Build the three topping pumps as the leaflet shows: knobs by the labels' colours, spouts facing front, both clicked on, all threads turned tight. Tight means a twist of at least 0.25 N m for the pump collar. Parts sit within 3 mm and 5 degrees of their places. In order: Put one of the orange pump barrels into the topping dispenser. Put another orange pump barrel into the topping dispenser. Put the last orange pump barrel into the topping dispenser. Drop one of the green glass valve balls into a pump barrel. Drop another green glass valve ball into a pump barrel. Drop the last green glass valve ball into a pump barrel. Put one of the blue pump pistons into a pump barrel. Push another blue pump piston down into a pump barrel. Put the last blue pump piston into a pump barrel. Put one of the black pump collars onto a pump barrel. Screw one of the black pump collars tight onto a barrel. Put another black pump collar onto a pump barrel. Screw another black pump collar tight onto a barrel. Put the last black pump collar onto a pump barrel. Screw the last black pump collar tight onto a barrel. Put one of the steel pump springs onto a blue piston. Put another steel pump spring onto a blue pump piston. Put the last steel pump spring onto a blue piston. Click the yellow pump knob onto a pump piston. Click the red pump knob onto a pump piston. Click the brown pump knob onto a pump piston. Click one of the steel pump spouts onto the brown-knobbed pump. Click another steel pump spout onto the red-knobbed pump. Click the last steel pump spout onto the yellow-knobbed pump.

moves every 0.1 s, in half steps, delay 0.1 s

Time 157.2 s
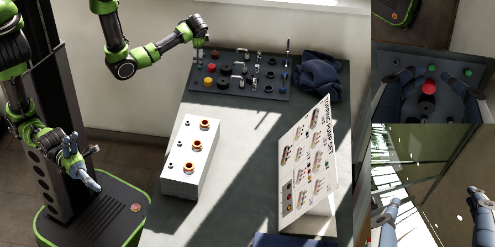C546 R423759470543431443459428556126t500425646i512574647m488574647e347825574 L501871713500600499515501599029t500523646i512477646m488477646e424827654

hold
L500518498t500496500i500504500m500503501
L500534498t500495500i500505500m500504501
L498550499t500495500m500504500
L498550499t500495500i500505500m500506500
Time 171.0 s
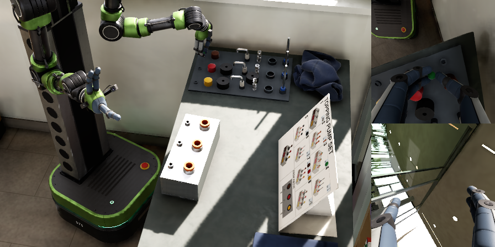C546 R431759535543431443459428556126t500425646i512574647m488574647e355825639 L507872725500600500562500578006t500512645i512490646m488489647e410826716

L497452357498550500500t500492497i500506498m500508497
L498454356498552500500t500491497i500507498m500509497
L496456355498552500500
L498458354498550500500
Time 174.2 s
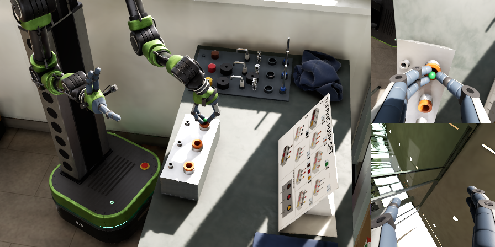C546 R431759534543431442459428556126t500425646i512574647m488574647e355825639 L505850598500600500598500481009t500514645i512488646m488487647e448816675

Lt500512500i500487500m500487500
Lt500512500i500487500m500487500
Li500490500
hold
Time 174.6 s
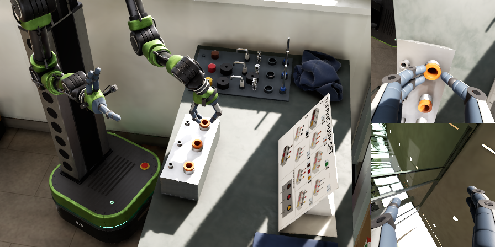C546 R431759534543431442459428556126t500425646i512574647m488574647e355825639 L505850598500600500598500481032t500525645i512476646m488475647e448816675

Lt500502500
Li500499500
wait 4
L500496502498498500500
L508480508489492507500
L517464519479484513500
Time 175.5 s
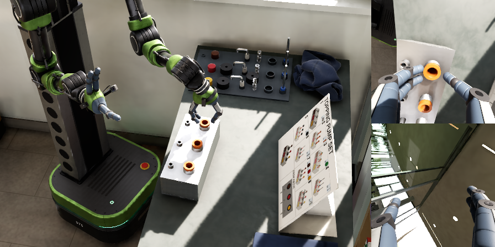C546 R431759534543431442459428556126t500425646i512574647m488574647e355825639 L505850598500600500598500481038t500528645i512473646m488472647e448816675

L536456537462472523500
L552460553450462532500
L562468563444454540500
L566474569442450543500
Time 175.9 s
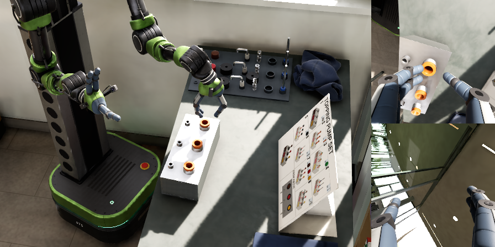C546 R431759534543431443459428556126t500425646i512574647m488574647e355825639 L509844602490598483599509493038t500528645i512473646m488472647e451817680

L568478568443448545500
L565482567443446545500
L565484565443446545500
L563486565445446546500
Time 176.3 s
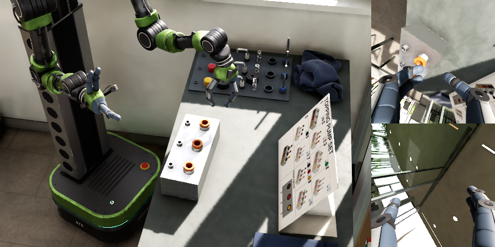C546 R431759534543431443459428556126t500425646i512574647m488574647e355825639 L520840611478583449593534514038t500528645i512473646m488472647e455819690

L560488564447444546500
L561490564448444548500
L560492562448444548500
L558492560448444549500
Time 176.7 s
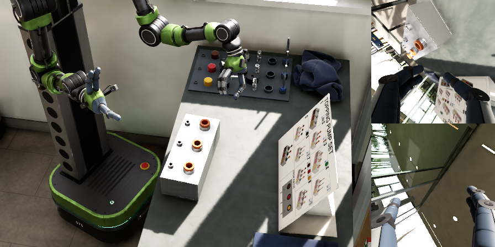C546 R431759535543431443459428556126t500425646i512574647m488574647e355825639 L530838620480558421575561525038t500528645i512473646m488472647e456821699

L557494558450444549500
L555494557451444551500
L555496557451444551500
L553496557451444551500
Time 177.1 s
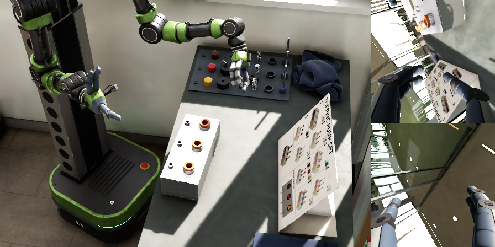C546 R431759535543431443459428556126t500425646i512574647m488574647e355825639 L540836629495529404546586523038t500528645i512473646m488472647e454822706

L554496555451444551500
L552498555451446553500
L552500553451448553500
L551498551449448553500
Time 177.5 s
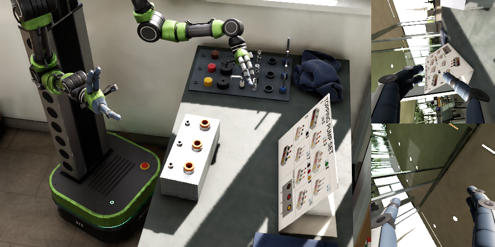C546 R431759535543431443459428556126t500425646i512574647m488574647e355825639 L549835638520505402514599507038t500528645i512473646m488472647e452824710

L551500551449448555500
L551500551449448555500
L551500551449450555500
L551500549447452554500
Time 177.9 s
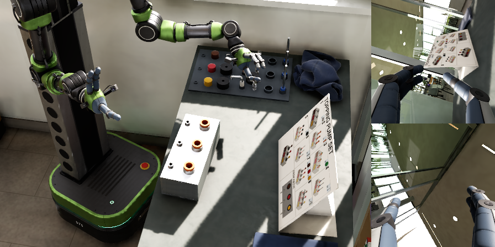C546 R431759535543431443459428556126t500425646i512574647m488574647e355825639 L559835646549489413485597480038t500528645i512473646m488472647e449824712

L551500549445452554500
L552502547445454554500
L552502547443456555500
L552502547443456555500
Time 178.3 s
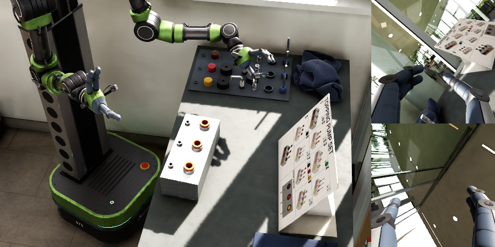C546 R431759535543431443459428556126t500425646i512574647m488574647e355825639 L568835654573485433468579447038t500528645i512473646m488472647e447825712

L552502547441458555500
L552502547441458555500
L552502547439460554500
L550506546438462552500
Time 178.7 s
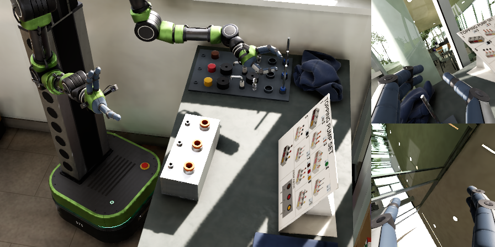C546 R431759535543431443459428556126t500425646i512574647m488574647e355825639 L577836662590493457464546419038t500528645i512473646m488472647e448824712

L545512541443466546500
L537518534450470539500
L524516523465480527500
hold
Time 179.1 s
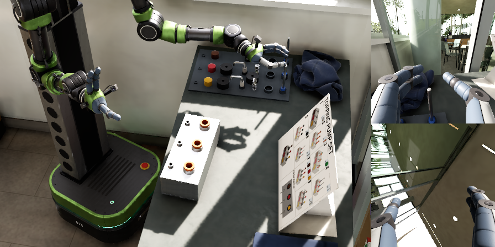C546 R431759535543431443459428556126t500425646i512574647m488574647e355825639 L586838670597510476476506403038t500528645i512473646m488472647e451824712

hold
hold
hold
L498516500t500496500i500504500m500505499
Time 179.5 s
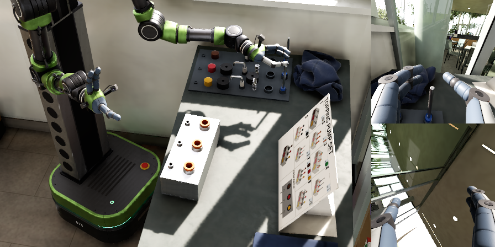C546 R431759535543431443459428556126t500425646i512574647m488574647e355825639 L587840671597512478478500402038t500528645i512473646m488472647e452824712

L498532499i500505500
L498546499t500496500m500505500
L498550499t500496500i500505500m500504500
L498552499t500496500i500505500m500504500
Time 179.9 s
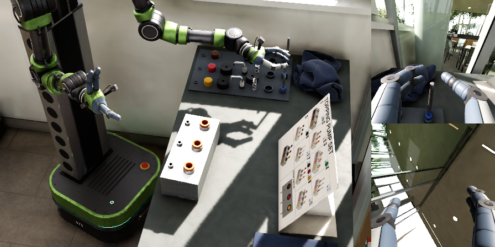C546 R431759535543431443459428556126t500425646i512574647m488574647e355825639 L587844671597512478478500402030t500525645i512477646m488477646e452823712

L498548500t500496500i500505500m500505500
L498534500t500496500i500505500m500504500
Lt500496500i500505500m500504500
Lt500496500i500505500m500505500
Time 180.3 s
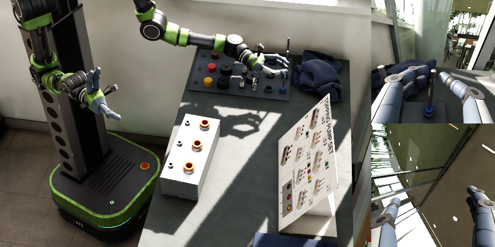C546 R431759535543431443459428556126t500425646i512574647m488574647e355825639 L587851670597512478478500402020t500520645i512483646m488482646e454823711

Lt500496500i500505500
Lt500496500i500505500m500505500
Lt500496500i500505500m500505500
Lt500496500i500505500m500505500
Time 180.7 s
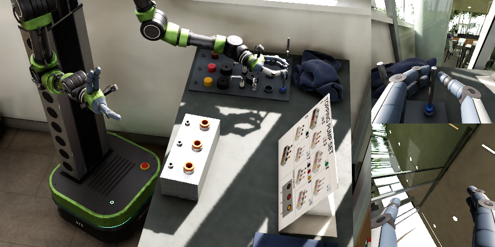C546 R431759535543431443459428556126t500425646i512574647m488574647e355825639 L587852670597512478478500402010t500515645i512488647m488487646e454823711

Lt500501500i500500499m500505500
Lt500497499i500503499m500502499
Lt500492496i500507497m500505497
L498496500t500486494i500510496m500508496
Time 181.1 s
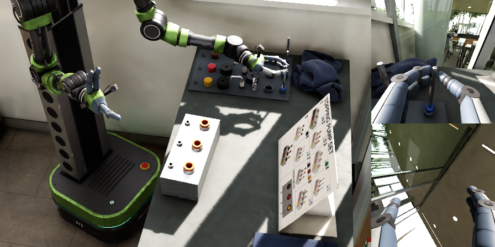C546 R431759535543431443459428556126t500425646i512574647m488574647e355825639 L587852670597512478478500402007t500514645i512490647m488490647e454823711

L498488500t500486494i500511496m500509496
L496474499
L489452490500502498500t500488495i500511495m500510496
L477434475500504498500
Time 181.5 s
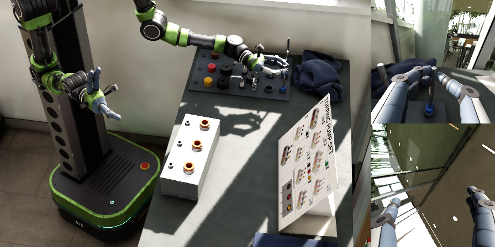C546 R431759535543431443459428556126t500425646i512574647m488574647e355825639 L587851670597513478478500402004t500512644i512491647m488490646e454823711

L455432449500510498500
L434438423500514500500
L419448404500518500500
L414454397500522500500
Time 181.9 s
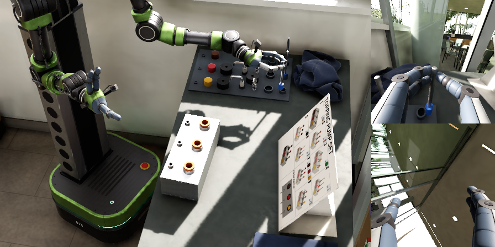C546 R431759535543431443459428556126t500425646i512574647m488574647e355825639 L582842664596512474474500403004t500512644i512491646m488490646e448824711

L411458394500522498500
L411460394500524498500
L410460392500524498500
L410462392500526500500
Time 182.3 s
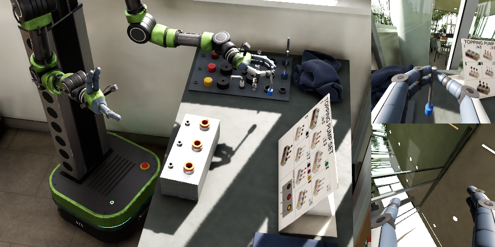C546 R431759534543431443459428556126t500425646i512574647m488574647e355825639 L566834645592512462462500407004t500512644i512491646m488490646e439826711

L410462392500526500500
L410464392500526500500
L410466392500526500500
L410466392500526500500
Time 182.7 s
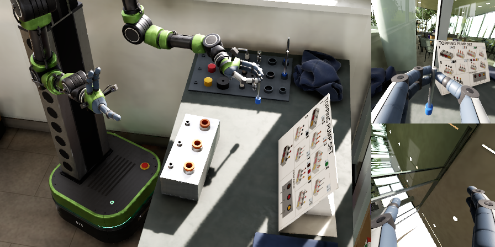C546 R431759534543431443459428556126t500425646i512574647m488574647e355825639 L554829629587512452451500413004t500512644i512491646m488490646e437826710

L410470392500526500500
L410470392500526500500
L410474390500526500500
L408474390500526498500
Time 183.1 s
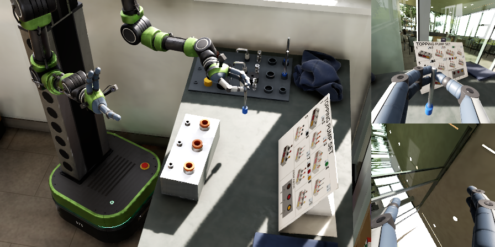C546 R431759534543431442459428556126t500425646i512574647m488574647e355825639 L539825611579513440440500420004t500512644i512491646m488490646e436826709

L408478390500524498500
L408480390500524500500
L408484390500524500500
L410484390498526500500
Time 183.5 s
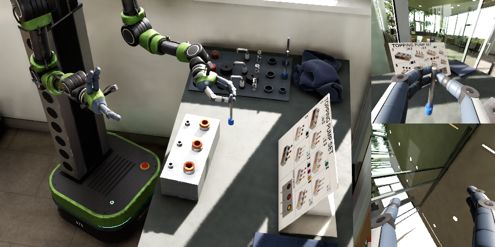C546 R431759534543431442459428556126t500425646i512574647m488574647e355825639 L525821593571512430430501429004t500512644i512491646m488490646e437826705

L410486390500524500500
L409486388500524500500
L407486388500524500500
L407488388500522500500
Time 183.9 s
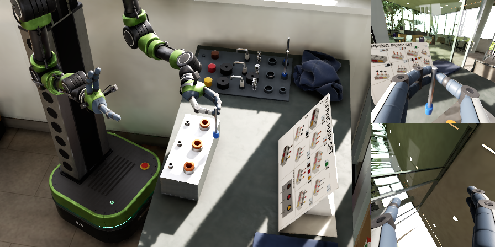C546 R431759534543431442459428556126t500425646i512574647m488574647e355825639 L510819575561512422421501438004t500512644i512491646m488490646e439825699

L408488390500522500500
L411492394500520500500
L425502411500518500500
L443512433
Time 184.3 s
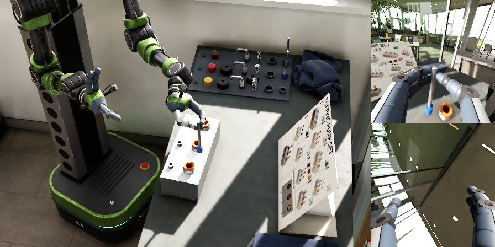C546 R431759534543431442459428556126t500425646i512574647m488574647e355825639 L496818557552512415415501448004t500512644i512491646m488490646e441822689

L466512461500508500500
hold
hold
hold
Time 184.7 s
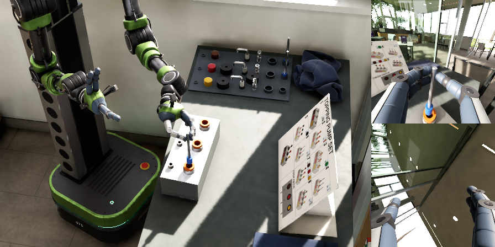C546 R431759534543431442459428556126t500425646i512574647m488574647e355825639 L488819548547512413412501453004t500512644i512491646m488490646e441820684

hold
hold
L499506502498500500500
L499516502
L499524502
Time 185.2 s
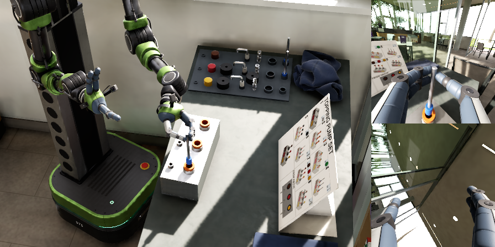C546 R431759534543431442459428556126t500425646i512574647m488574647e355825639 L488820548546512412412501453004t500512644i512491646m488490646e441820683

L499524502498500500500t500489496m500511495
L499518502
hold
hold
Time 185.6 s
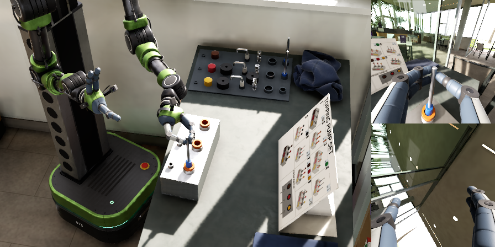C546 R431759534543431442459428556126t500425646i512574647m488574647e355825639 L488824548546512412412500453004t500512645i512491646m488490646e441820684

hold
hold
L500512502t500483492i500515493m500515493
L500528502t500481491i500516492m500516492
L500544502i500517492m500517492
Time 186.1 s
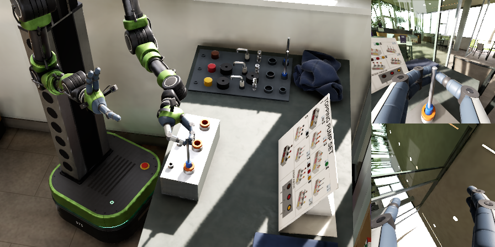C546 R431759534543431442459428556126t500425646i512574647m488574647e355825639 L488825548546511412412500453004t500512644i512491646m488490646e441820684

L499562504
L499576504
L500580502
L500576502
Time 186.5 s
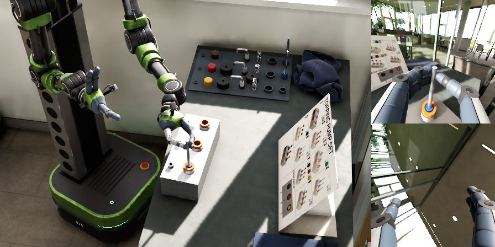C546 R430759535543430443458428556126t500425646i512574647m488574647e355825639 L488830548547510412412500453003t500512644i512491646m488491646e442820683

L499568504
L499552504
hold
hold
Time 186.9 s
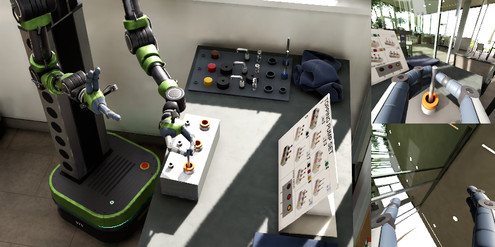C546 R431759535543431443459428556126t500425646i512574647m488574647e355825639 L488839548547510412412500453003t500512644i512491646m488491646e442820682

hold
hold
L499508504t500486493i500513494m500513494
L497500505t500495498i500504498m500504498
L499498504t500501500i500499500m500499500
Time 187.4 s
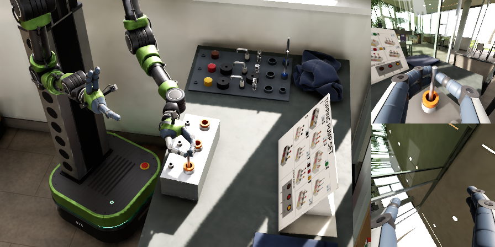C546 R431759535543431443459428556126t500425646i512574647m488574647e355825639 L488839548547510412412500453004t500512644i512491646m488491646e442820682

Lt500502500i500498500m500498500
Lt500503500i500497500m500497500
L497494505t500504500i500496500m500496500
L497472503t500513500i500486500m500487500
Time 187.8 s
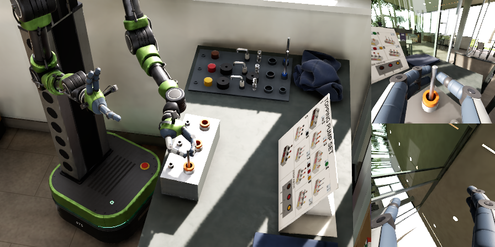C546 R431759534543431442459428556126t500425646i512574647m488574647e355825639 L488839548546511412412500453010t500515645i512488646m488488646e442820683

L502448508i500486500m500486500
L520436532500496500500t500509501i500489500
L542438562500492500500i500494500
L561452592500488500500
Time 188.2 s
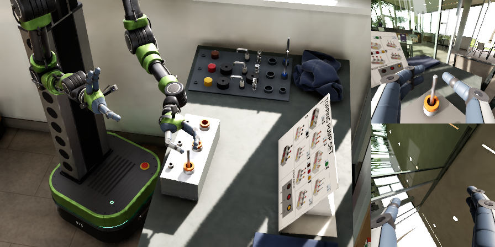C546 R431759534543431442459428556126t500425646i512574647m488574647e355825639 L490832550547512413412500452035t500527645i512475647m488474646e441821684

L574470610500486500500
L580482621500484500500
L583490622500482500500
L583492622500480500500
